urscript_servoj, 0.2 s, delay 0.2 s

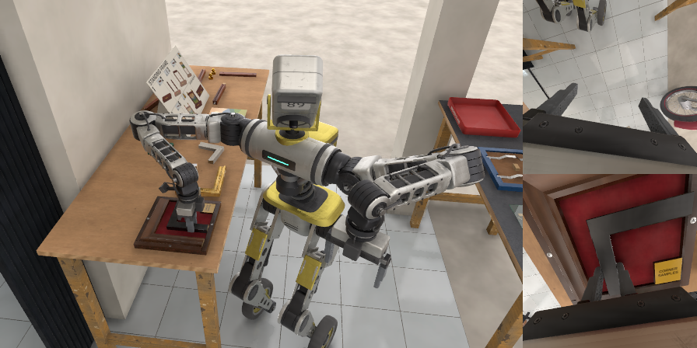R joints 92 61 -98 136 86 -85 -43, 303 -202 32, 0 -1 -100, -88 -47 1, 25. L joints -4 122 21 109 126 -93 27, 343 353 246, 0 0 -100, 0 100 0, 110. Torso joints 361. Base. Camera 946 522 970, -65 -45 -61, -58 82 1
servoj([1.6101, 1.0613, -1.7177, 2.3753, 1.5032, -1.4909, -0.7454]) # right
rq_move(197) # right
servoj([-0.0726, 2.1328, 0.3720, 1.8995, 2.1911, -1.6254, 0.4754]) # left
rq_move(0) # left
set_torso([0.361])
set_base([0.000, 0.000, 0.0000])

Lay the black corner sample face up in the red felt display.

servoj([1.6071, 1.0631, -1.7186, 2.3749, 1.5002, -1.4873, -0.7468]) # right
rq_move(167) # right
set_base([0.000, 0.000, 0.0001])
